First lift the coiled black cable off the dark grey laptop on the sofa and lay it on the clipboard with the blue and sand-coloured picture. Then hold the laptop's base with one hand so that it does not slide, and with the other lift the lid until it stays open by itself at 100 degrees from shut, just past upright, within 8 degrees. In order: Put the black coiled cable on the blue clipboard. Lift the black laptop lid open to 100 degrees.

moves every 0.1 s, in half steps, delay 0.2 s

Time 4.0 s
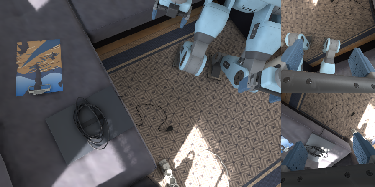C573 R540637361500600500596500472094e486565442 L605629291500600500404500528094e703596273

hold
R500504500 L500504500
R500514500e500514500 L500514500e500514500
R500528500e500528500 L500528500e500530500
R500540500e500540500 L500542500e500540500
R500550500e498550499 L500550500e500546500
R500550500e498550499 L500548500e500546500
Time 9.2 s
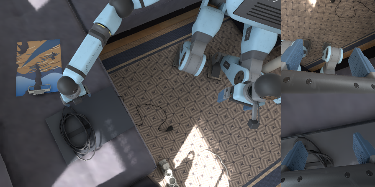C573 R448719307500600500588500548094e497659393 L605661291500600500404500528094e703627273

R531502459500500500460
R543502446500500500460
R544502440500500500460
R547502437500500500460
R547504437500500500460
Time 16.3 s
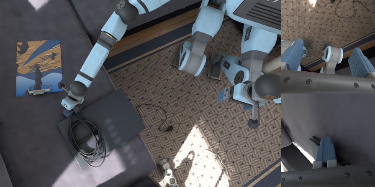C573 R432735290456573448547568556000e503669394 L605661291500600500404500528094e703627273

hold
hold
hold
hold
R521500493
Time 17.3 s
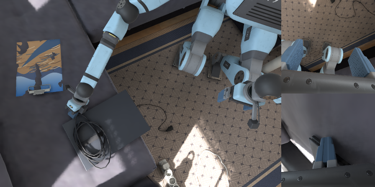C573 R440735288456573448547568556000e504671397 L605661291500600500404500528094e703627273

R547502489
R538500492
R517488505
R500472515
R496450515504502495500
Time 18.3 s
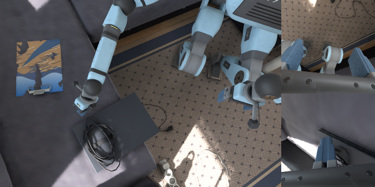C573 R452720290462583458558556559000e500668404 L605661291500600500404500528094e703627273

hold
hold
R504502493509506492540
R510506488516512482540
R512506487517512478540
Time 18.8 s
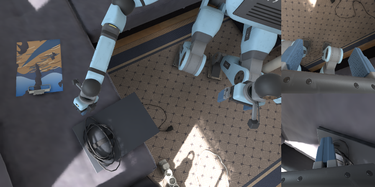C573 R454717290466587464564549559000e499666402 L605661291500600500404500528094e703627273

R513506489516512480540 L500500500
R513504489518512480540
R514504487519512478535
R512504487518512480500
R512504487518512480500
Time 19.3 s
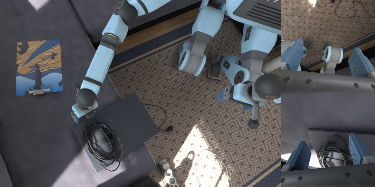C573 R457718287482597483578525557090e502665389 L605661291500600500404500528094e703627273

R514504487518512480500
R513504489516510482500
R508502494510506488500
hold
hold
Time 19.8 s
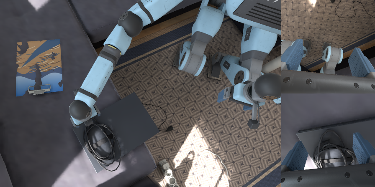C573 R460720283499600499586501551094e507662373 L605661291500600500404500528094e703627273

hold
R500518500500502500500
R502536499
R502544499
R501542498
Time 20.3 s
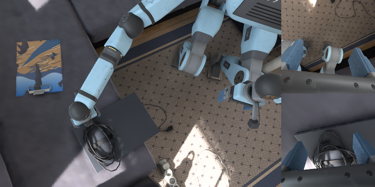C573 R461722283500600500587500550094e508662371 L605661291500600500404500528094e703627273

R504530493
R507520490
R508512486
R508506486
R505502491
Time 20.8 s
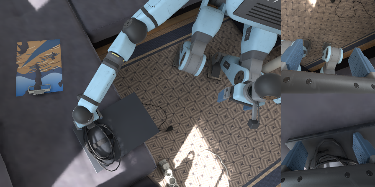C573 R462731282500600500587500550094e512663366 L605661291500600500404500528094e703627273

R501500496
hold
hold
R500500500500502500460
R500500500500502500460
R500500500500500500460
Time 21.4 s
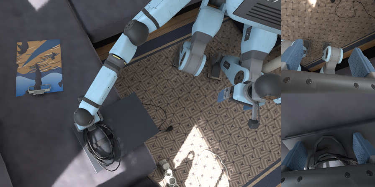C573 R463731280500600500587500550094e513663363 L605661291500600500404500528094e703627273

R500500500500500500460
R500496500500500500490
R500472500500500500490
R499444502500502500490
R494426513500512500500
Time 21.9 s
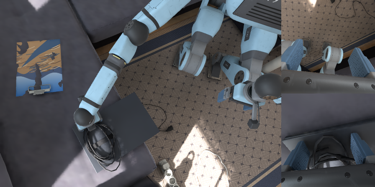C573 R463731280500600500587500549086e513663364 L605661291500600500404500528094e703627273

R484426527501522498500
R470446552499526498500
R459470576498528499500
R452488588500526500500
R449498589501524498500
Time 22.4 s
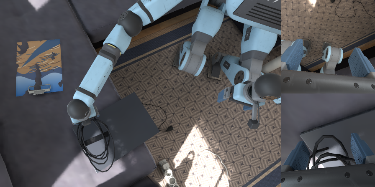C573 R459714286500600500593500536086e505662375 L605661291500600500404500528094e703627273

R451500590501526498500
R451500590500526500500
R451500590500526500500e477486572
R451502590500526500500
R449502589498526499500
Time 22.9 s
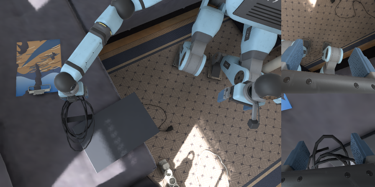C573 R446713311500600500599500511086e498662396 L605661291500600500404500528094e703627273

R452500588498526499500
R452500588500526500500
R451500590500526500500
R451500590500526500500
R451500590500526500500
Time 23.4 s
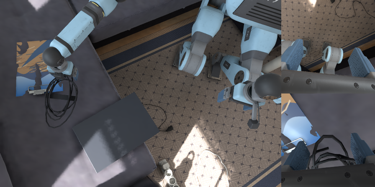C573 R432714336500600500599500486086e494657415 L605661291500600500404500528094e703627273

R449500589500526500500
R449502589500526500500
R452508588499526502500
R455516585499528502500
R459538576500530500500
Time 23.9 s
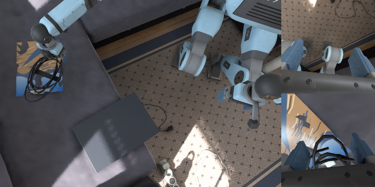C573 R418714362501600500592500461086e492652427 L605661291500600500404500528094e703627273

R468560561500530500500
R479564538500524500500
R489554516499516502500
R497530503501508502500
R500510500
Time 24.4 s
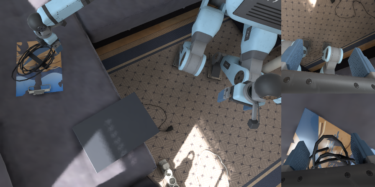C573 R408726380501600500578499438086e493655427 L605661291500600500404500528094e703627273

hold
hold
hold
hold
R500510500
R500522500
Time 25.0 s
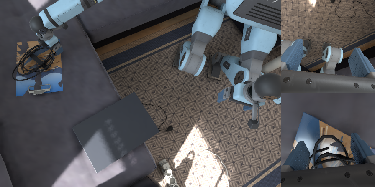C573 R408730381500600500576500435086e494656424 L605661291500600500404500528094e703627273

R500528500
R500524500
hold
R499502502
hold
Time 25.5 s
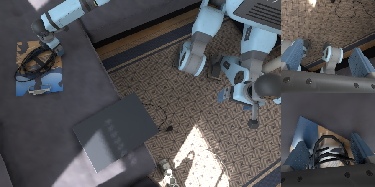C573 R408735381500600500576500435086e494658421 L605661291500600500404500528094e703627273

hold
R500502500500502500510 L500500500500500500460
L500500500500500500460
L500500500500500500460
L500500500500500500468
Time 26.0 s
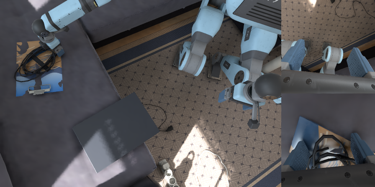C573 R408735381500600500576500434094e494658421 L605661291500600500404500528077e703627273

hold
hold
R501484502
R504456507
R507428506498492499500
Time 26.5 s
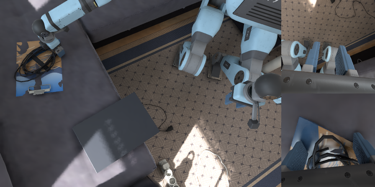C573 R408735381500600500575500434094e494659421 L605661291500600500404500528035e703627273

R510408501498478499500
R521412485502466501500e486446554
R540432462506456502500
R556456441507454504500
R566474430507454504500
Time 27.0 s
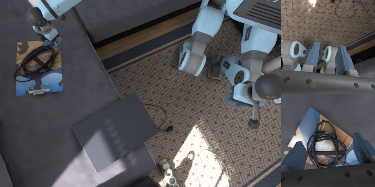C573 R412714379499600501587502450094e492649435 L605661291500600500404500528035e703627273

R570484424505454504500
R572490423507454504500
R572490423507454504500
R573490421507454504500
R572490423511454505500
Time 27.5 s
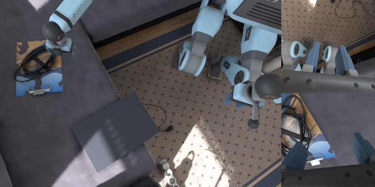C573 R431708359492599507599508493094e491645438 L605661291500600500404500528035e703627273

R570492422513454506500
R570492424515454504500
R572492425517454505500
R570492424517454505500 L492514498500498506500
R570494422517454505500 L480536496500494515500
